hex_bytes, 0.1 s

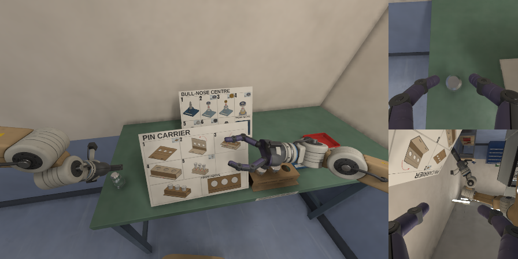R 111 328 276, -100 0 5, -5 0 -100, 74, tips 0 -45 146, 0 46 146. L -335 486 314, -10 82 56, 99 0 17, 44, tips 0 32 145, 0 -28 146. Base. Head 3 41. Camera 610, 0 66 75, 100 0 0

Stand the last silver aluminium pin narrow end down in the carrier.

80080080080080080067380080080080080080078F8008928008008008FA800800800800800800800800800800800
